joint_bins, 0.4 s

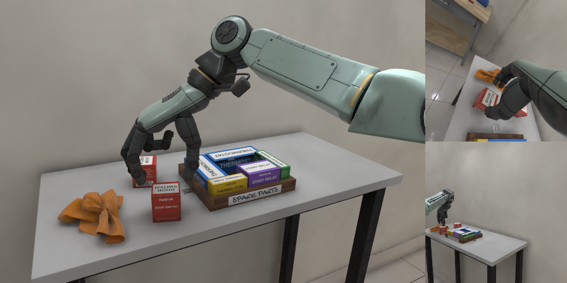R joints -1 12 94 30 -81 -50, 602 124 90, 2 2 -100, 60 80 3, 65, tips 20 14 149, 31 98 150, 8 99 150, -13 49 79. Torso joints 786. Camera 186 427 339, 65 -67 -35, -71 -70 1

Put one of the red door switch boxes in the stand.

128 126 113 130 142 120 133 128 132 128 128 125 128 128 125 128 128 128 128 128
